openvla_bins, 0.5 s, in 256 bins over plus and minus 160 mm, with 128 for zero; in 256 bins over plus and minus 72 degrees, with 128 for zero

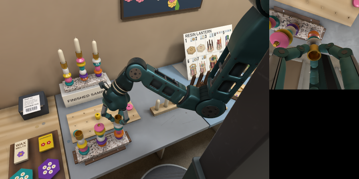R -67 115 695, -1 73 68, 98 -14 17, 25, tips 0 -21 152, 17 10 152, -18 11 152. Base. Camera 730, 3 -73 -68

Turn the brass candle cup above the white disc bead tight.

128 128 127 127 137 137 16 128 126 129 131 129 130 125 130 130 128 128 128
